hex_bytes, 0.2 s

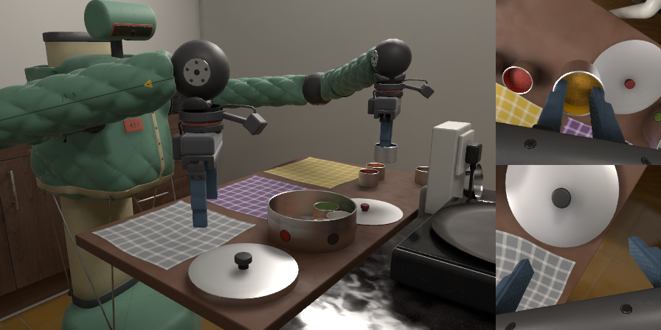R -71 233 627, 0 100 0, -5 0 -100, 110. L 334 227 1005, 0 100 0, -43 0 -90, 27. Base. Camera 1146, 0 26 97, 100 2 0

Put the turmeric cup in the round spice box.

8008008008008008000007599CC8018057FF83FB2C800800800
